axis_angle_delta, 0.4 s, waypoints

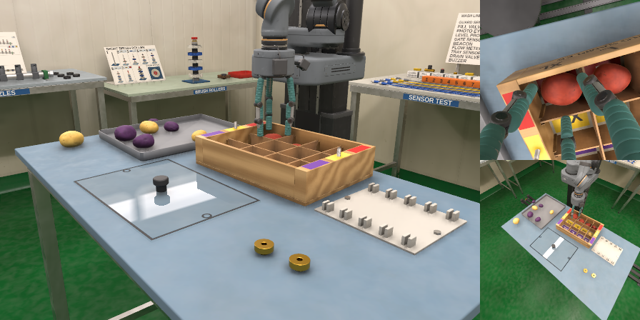R 356 253 69, 0 0 -100, -49 87 0, 66. Base. Camera 1081 1015 336, -60 -74 -32, -78 63 0

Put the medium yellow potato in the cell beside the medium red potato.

position: 1.2 -2.9 4.3; gripper: 5.6
